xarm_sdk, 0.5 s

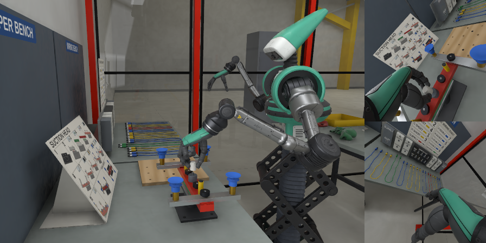R 377 -481 304, 0 0 -100, 100 0 0, 96, tips 15 -12 123, 21 106 124, 4 106 125, -13 107 122, -28 104 102. L 398 498 140, 0 0 -100, -99 11 0, 15, tips 15 -32 124, 24 -61 125, 7 -61 124, -10 -43 56, -22 -41 51. Base. Camera 279 1348 463, 18 -96 -20, -98 -18 1
right.set_servo_cartesian([376.6, -480.7, 303.8, 179.8, 0.2, 90.2])
right.set_gripper_position(850)
right.move_thumb(15.0, -12.1, 123.1)
right.move_index(21.1, 105.7, 124.2)
right.move_middle(4.0, 106.3, 125.3)
right.move_ring(-12.5, 106.7, 121.6)
right.move_little(-28.1, 104.4, 102.2)
left.set_servo_cartesian([398.1, 497.8, 140.2, -179.8, 0.2, -96.5])
left.set_gripper_position(132)
left.move_thumb(15.1, -31.5, 123.8)
left.move_index(24.2, -61.4, 125.1)
left.move_middle(6.5, -61.4, 124.1)
left.move_ring(-10.4, -42.8, 56.1)
left.move_little(-21.8, -41.4, 50.9)
base.move(0.0, 0.0, 0.0)

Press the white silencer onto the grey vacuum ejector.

right.set_servo_cartesian([376.6, -480.6, 303.9, 179.8, 0.3, 90.2])
right.move_thumb(14.9, -12.0, 123.1)
left.set_servo_cartesian([398.3, 499.3, 136.7, -179.1, 0.3, -96.5])
left.set_gripper_position(0)
left.move_thumb(16.1, -40.4, 121.5)
left.move_index(23.2, -56.1, 123.4)
left.move_middle(6.4, -57.7, 122.5)
left.move_ring(-10.7, -43.1, 56.0)
left.move_little(-21.0, -40.5, 51.7)
base.move(-0.2, 0.1, 0.0)
